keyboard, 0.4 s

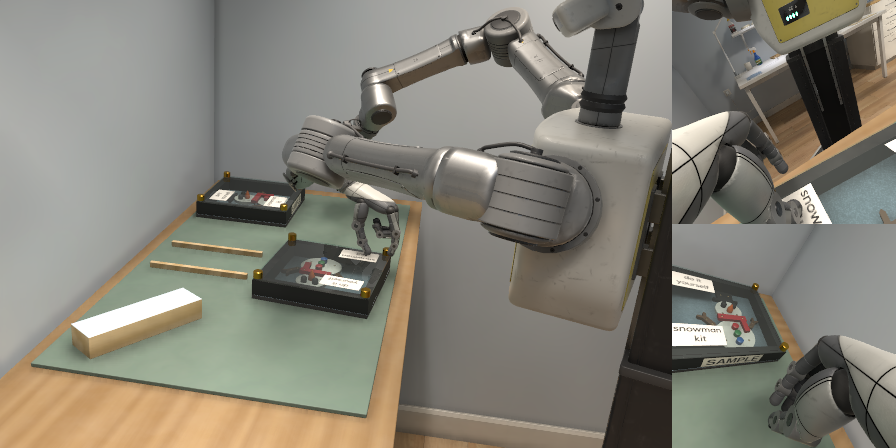R 48 516 1722, 0 100 0, -55 0 83, 5, tips 17 40 134, 25 61 135, 7 62 136, -11 43 72. L 125 564 1372, 10 96 -25, -95 17 27, 19, tips 15 -28 133, 17 -78 135, 7 -47 81, -11 -44 71. Base. Camera 635, 2 35 94, 100 -6 0

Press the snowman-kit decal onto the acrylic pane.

L> a32 w9 z7 thumb 0 3 1
